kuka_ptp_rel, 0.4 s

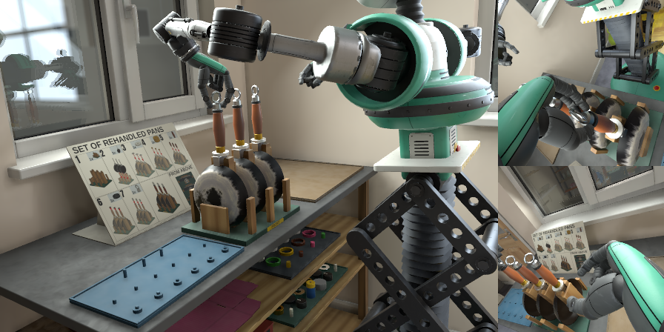R joints 76 105 -71 137 131 -25 31, 390 -183 383, 1 88 -47, 100 -2 0, 21, tips 14 22 125, 15 72 126, 6 43 74, -10 40 66, -22 39 59. L joints 114 45 -102 76 139 -100 -95, 471 200 361, 1 1 -100, 64 77 1, 20, tips 17 -30 124, 24 -65 125, 6 -65 125, -10 -42 56, -22 -41 51. Torso joints 289. Base. Camera -274 1145 490, 55 -80 -25, -83 -56 -6

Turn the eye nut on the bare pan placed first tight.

R: PTP_REL {A1 0.24, A2 0.03, A3 0.12, A4 -0.21, A5 0.35, A6 -0.32, A7 -0.12}
L: PTP_REL {A1 7.84, A2 15.45, A3 -4.70, A4 20.72, A5 -9.80, A6 27.58, A7 44.40}
L: GRIP(25.7)
L: SET_thumb({thumb_x -0.7, thumb_y 1.4, thumb_z 0.0})
L: SET_index({index_x 0.0, index_y -1.0, index_z 0.0})
L: SET_ring({ring_x 0.5, ring_y 0.5, ring_z 3.5})
L: SET_little({little_x 0.3, little_y 1.4, little_z 4.5})
SET_torso({t1 -1.8})
